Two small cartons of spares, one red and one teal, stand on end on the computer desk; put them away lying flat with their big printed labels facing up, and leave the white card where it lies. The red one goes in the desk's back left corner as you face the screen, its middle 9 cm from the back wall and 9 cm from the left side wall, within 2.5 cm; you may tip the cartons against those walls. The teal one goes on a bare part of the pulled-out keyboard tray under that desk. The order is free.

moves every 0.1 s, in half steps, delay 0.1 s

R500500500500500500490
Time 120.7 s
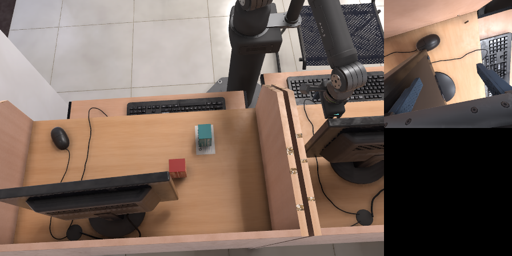C567 R600743364500600500496500600110

R496488518492500502500
R492468544482500504500
R481450570474498506500
R469440588468496510500
R457438592468496512500
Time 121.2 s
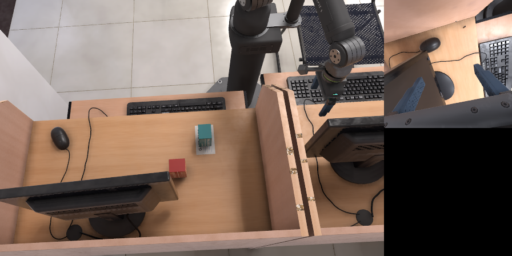C567 R597735375496599484495515599100

R445440591470496514500
R429448585474496516500
R415458577478494518500
R397470563484496518500
R383484547490496520500
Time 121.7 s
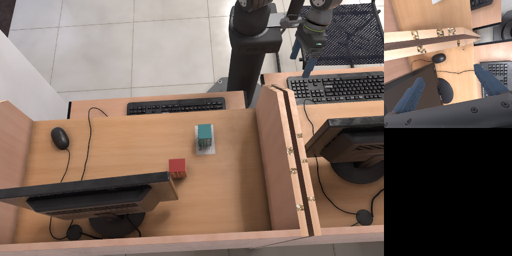C567 R578721399484590459486539591100

R378498529494498518500
R374508515498498516500
R372518503504500516500
R370526493506502516500
R376536481508504514500
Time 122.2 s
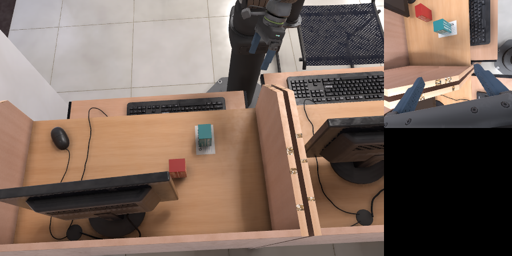C567 R544723405472585456478539589100

R378542473510504512500
R382550465514506512500
R390556459514508512500
R401566447516510510500
R413572441518512510500
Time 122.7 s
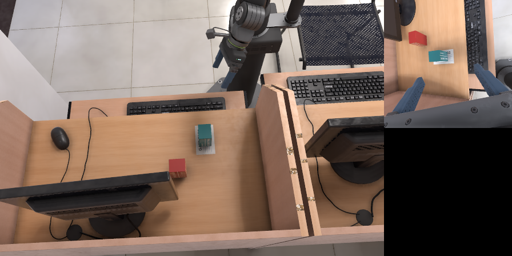C567 R513736396462586467479527594100

R429580433518512510500
R445588423518514510500
R467590420520516510500
R489592418518514510500
R507584424516512510500
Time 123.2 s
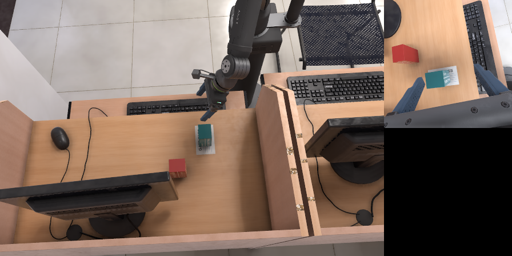C567 R499758377452587488490508599100

R517568438512510508500
R514544460508506504500
hold
hold
R502504498
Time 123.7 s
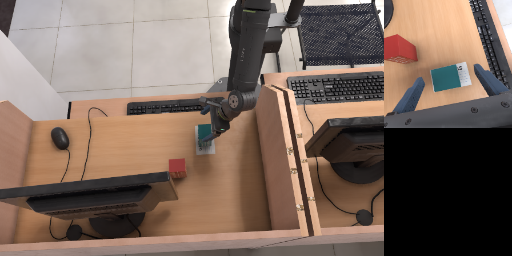C567 R501771366447585498496500600100

R506518490500502500500
R510532486500504500500
R506544490
R502550496
R500544500
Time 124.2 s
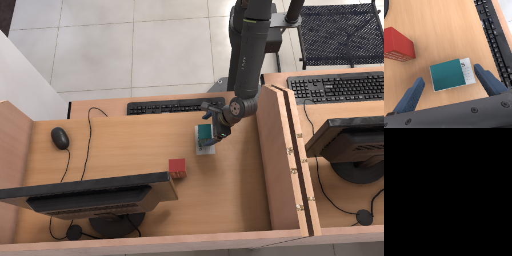C567 R502779364447585499497500600100

R500532500
R500526500
R500522500
R500514500
hold
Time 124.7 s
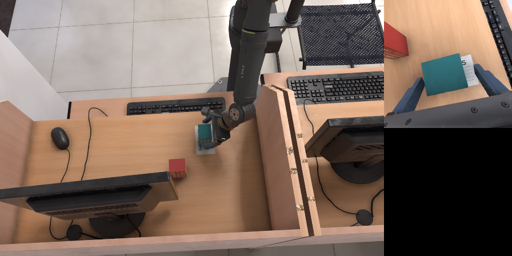C567 R503787364447585499497500600100

R500500500
R500500500500500500460
R500500500500500500460
R500500500500500500460
R500500500500500500465
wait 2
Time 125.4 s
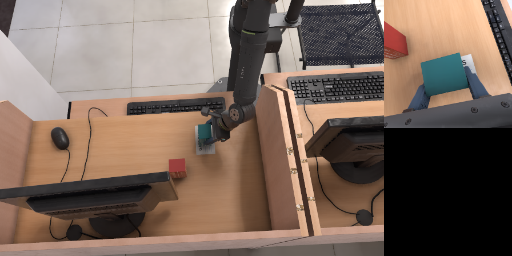C567 R503787364447585499497500600060

hold
R500500500500500500497
R500498500
R500484500
R500468500
R500458500
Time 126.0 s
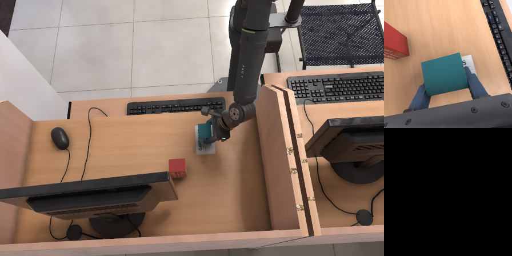C567 R502785364447585498497500600059

R500460500
R500474500
hold
hold
hold
R482482514496508492500
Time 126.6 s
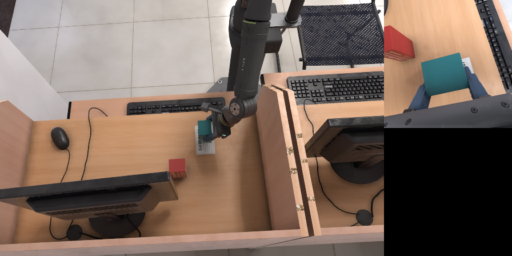C567 R503778364447585499497500600059

R460468530490520480500
R435474547482530470500
R417490557478538466500
R405498563476542468500
R403502563476542470500
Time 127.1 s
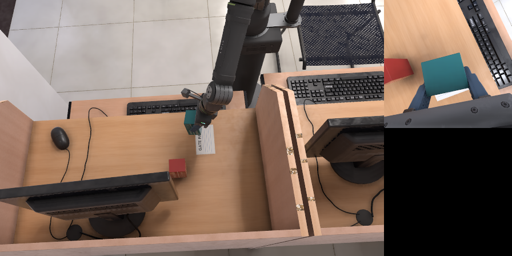C567 R490773374465594497519510598059

R403506563476542472500
R405508561478542476500
R401510563478546476500
R407512559478544478500
R401516559476544476500
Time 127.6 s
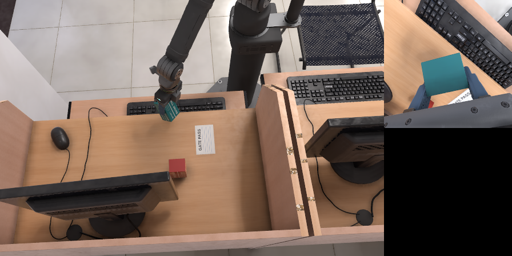C567 R463775391487598485560520577059

R403516555476542476500
R401518557476542476500
R403518553474540476500
R401520553468538474500
R401522553464538472500
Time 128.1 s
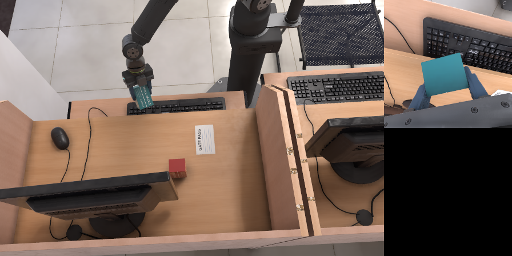C567 R436780407499594465589516542059

R401522551458536470500
R402526543454530472500
R406538521454516478500
R412556497454502482500
R440576471462486490500
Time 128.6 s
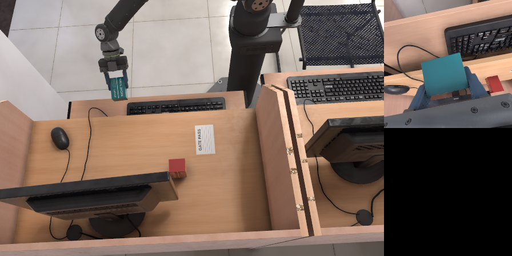C567 R410788419508571430599501512059

R468590458472478498500
R490588462484482500500
R500574478492488500500
R502554488
R502536496
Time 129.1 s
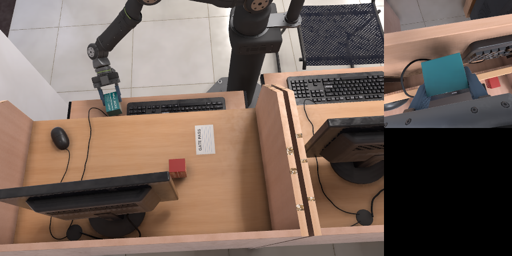C567 R401809412521553418597500525059

R502518498
hold
hold
R502504498500500500515
hold
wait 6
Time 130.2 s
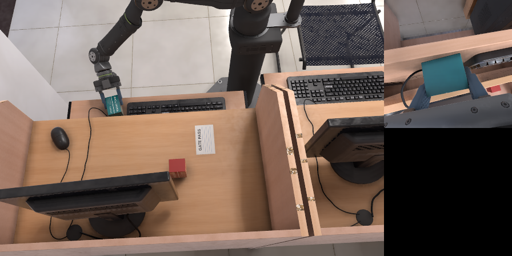C567 R401814411522553418597500526059

hold
hold
R498480506
R496446518500498502500
R510420508500486510500
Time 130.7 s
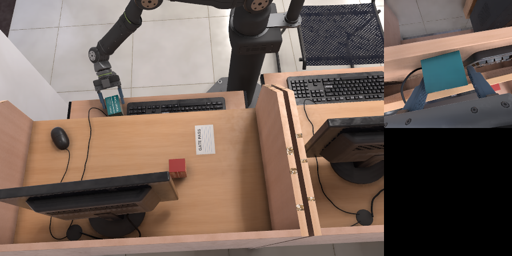C567 R401811412522553418597500526074

R534410476502470522500
R557418447502458532525
R571430427500452538500
R573448419498450542500
R567458415498450546500
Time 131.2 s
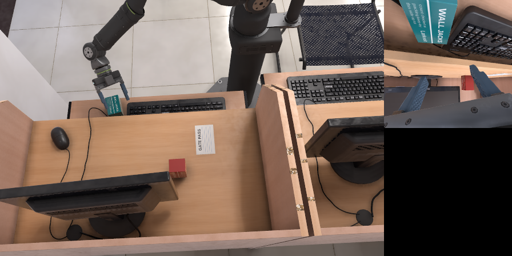C567 R413790401532561427580524556095

R563464413495450548500
R557472417493452548500
R559478417493452548500
R561480419495452548500
R565480421495452548500
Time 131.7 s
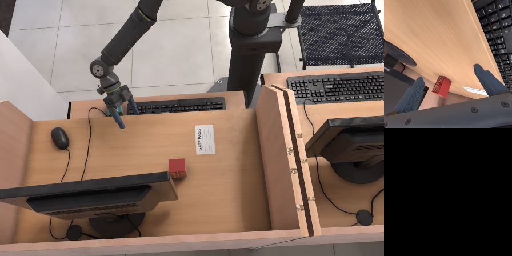C567 R430782377532573440528553580099

R567480425494450546500
R567482429494450544500
R567484433494450544500
R567482433492448544500
R565484439492448542500
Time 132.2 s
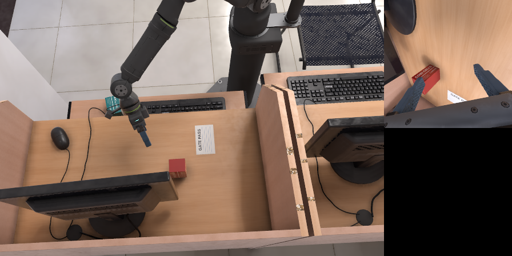C567 R448777357524583450464555575099

R563486441494448542500
R561486445494448542500
R555488453492448540500
R552490455492448542500
R548492459494448542500
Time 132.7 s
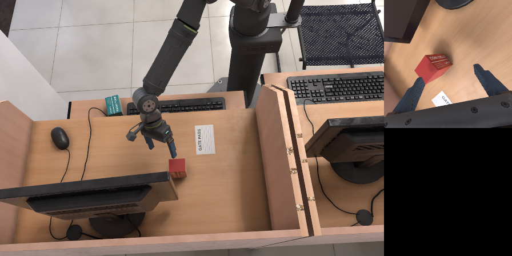C567 R464773341513588454415534540099

R546494460494448540500
R540494466494454536500
R532496472496462532500
R522498482498472522500
hold
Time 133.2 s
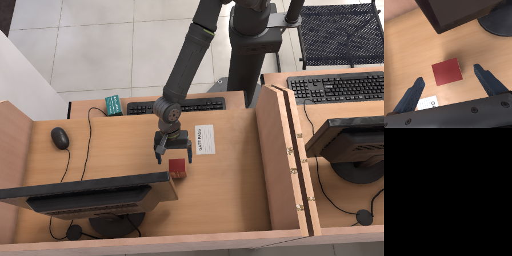C567 R475772332503588453400502498099

R502500498500498502500
hold
hold
R498524492
R498550484
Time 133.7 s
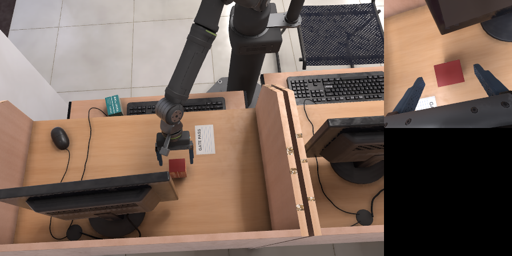C567 R476772331502588453400500495099

R498556482500502500500
R498544484
R500526490
hold
hold
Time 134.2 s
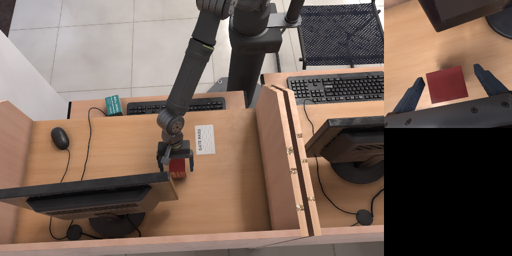C567 R475783327502588453400500496099

R500500500500500500460
R500500500500500500460
R500500500500500500460
hold
R500500500500500500464
hold
R500498500500500500496
